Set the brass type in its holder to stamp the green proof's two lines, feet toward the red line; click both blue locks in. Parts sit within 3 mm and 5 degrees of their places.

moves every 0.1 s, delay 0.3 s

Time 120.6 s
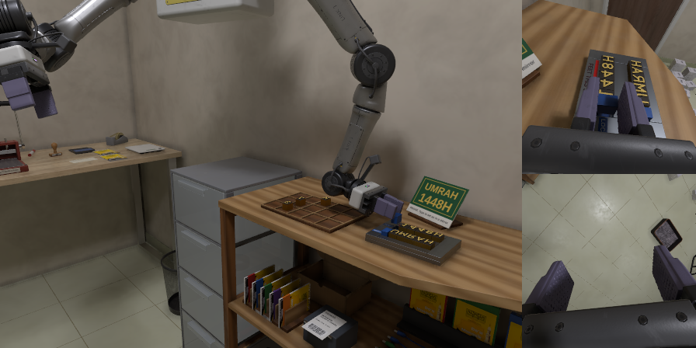C515 R389518434529594480514476404094e353483521 L585585470568520429428500431025e569495494

L501508499
L500509501
L499509501
hold
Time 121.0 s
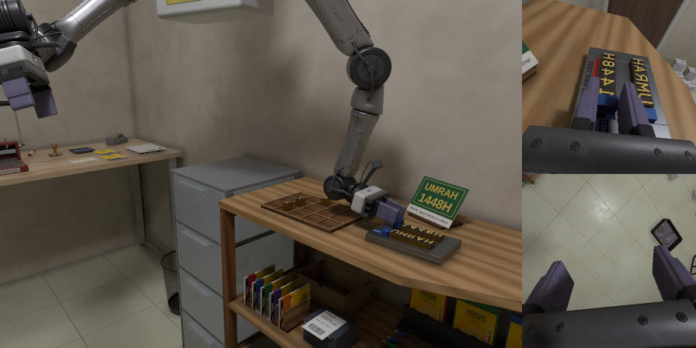C515 R389518434529594480514476404094e353483521 L586588468568520429428500431025e567497494

hold
L501500500
hold
hold
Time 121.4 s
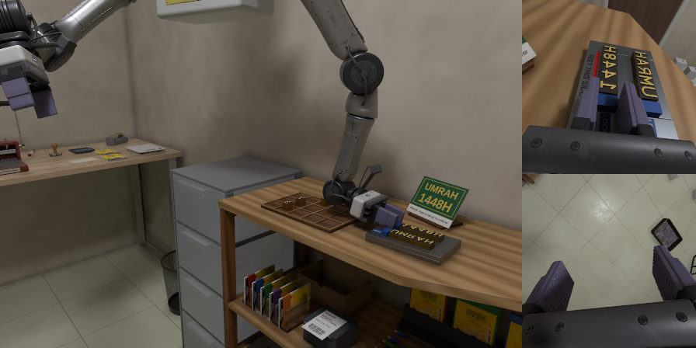C515 R389518434529594480514476404094e353483521 L585591469568520429428500431025e563500495

L501503500
L502506498
L503508498
L504510497
L504509497
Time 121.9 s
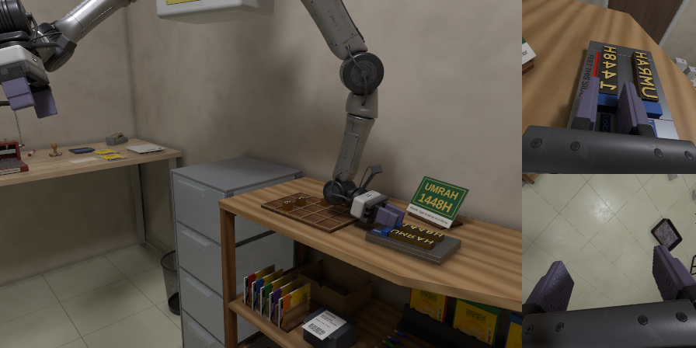C515 R389518434529594480514476404094e353483521 L586591468568520429428499431025e562500495

hold
hold
hold
L501506500
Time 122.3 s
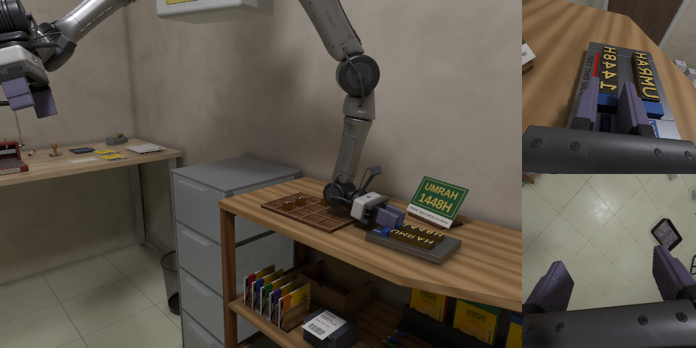C515 R389519434529594480514475404094e353483521 L586591468568518429428500431025e560502496

L500502501
L499500502
L499499501
L500499501
hold
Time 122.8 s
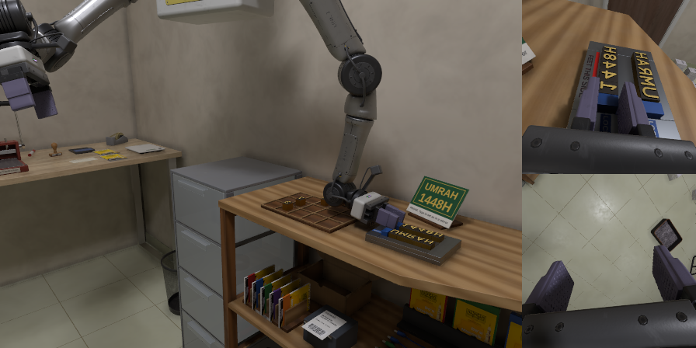C515 R389519434529594480514475404094e353483521 L586591468568520429428500431025e561501496

hold
hold
L500492501
L500483501
L497476505504500503500
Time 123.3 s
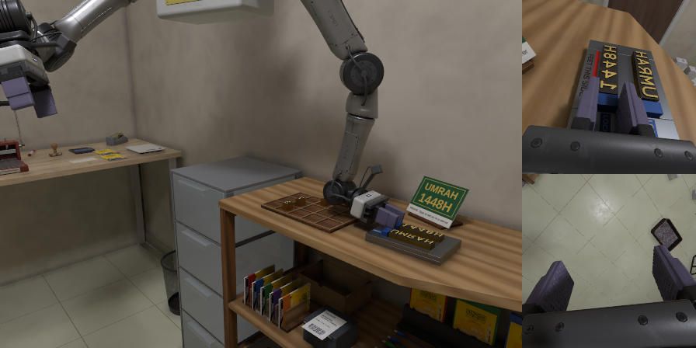C515 R389518434529594480514475404094e353483521 L586591468568521429428500431025e563500495

L492474512507500507500
L486480520510500510500
L481490528512500512500
L476498534513500513500e513487499
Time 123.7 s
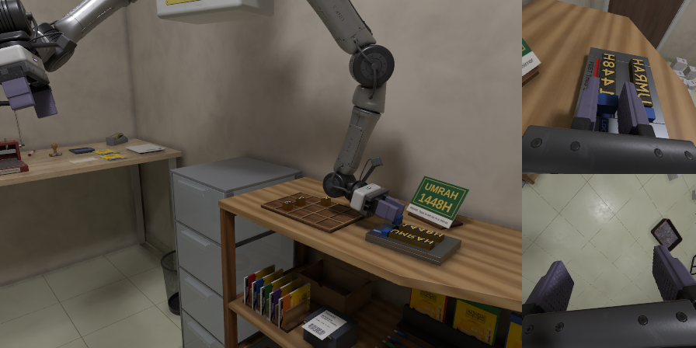C515 R389518434529594480514476404094e353483521 L585585470568524430428500431025e571494494

L474501538514500513500
L473502538513500513500
L473503540513500513500
L473503540514500513500
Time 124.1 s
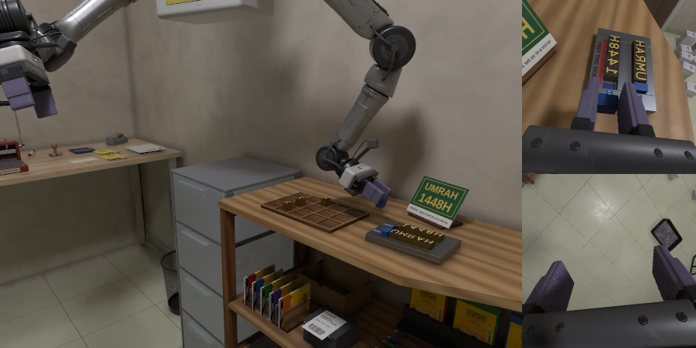C515 R389518434529594480514476404094e353483521 L577579481562546436428500430025e580484493

L473502540514500513500
L473503539513500513500
L472503540513500513500
L472503540513500513500
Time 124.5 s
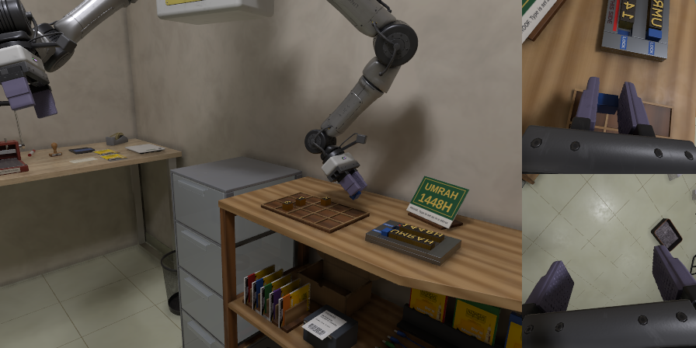C515 R389518434529594480514476404094e353483521 L565580498551569448428500430025e583482495

L472503540513500513500
L472503540514500513500
L472503540514500513500
L472503540513500513500e495505505
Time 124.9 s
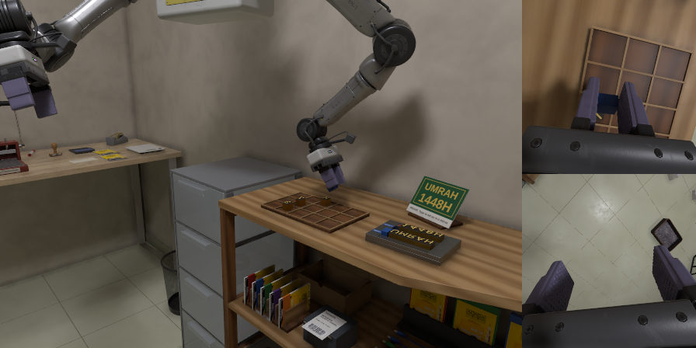C515 R389518434529594480514476404094e353483521 L553581516535586464428500430025e583482499

L472503541513500513500
L472504540514500513500
L472506540514500513500
L474513536513500513500
